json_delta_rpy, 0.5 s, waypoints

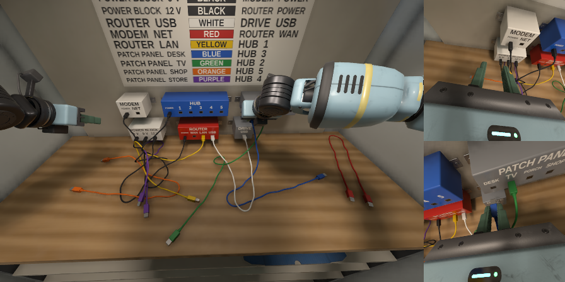R 664 -146 186, 71 0 -71, 0 -100 -1, 14. L 590 381 223, 77 -8 -64, -9 -100 1, 34. Base. Head 0 40. Camera 187 0 478, 76 0 -64, 0 -100 0

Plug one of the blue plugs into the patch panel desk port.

{"right": {"position": {"x": 4.0, "y": -2.0, "z": 2.0}, "rotation": {"roll": 0.0, "pitch": 0.0, "yaw": -0.1}, "grip": 0.00}, "left": {"position": {"x": -0.9, "y": -0.3, "z": -0.8}, "rotation": {"roll": 0.0, "pitch": -0.1, "yaw": 0.1}}, "base": {"forward": 0.1, "left": -0.2, "turn_left": 0.0}}
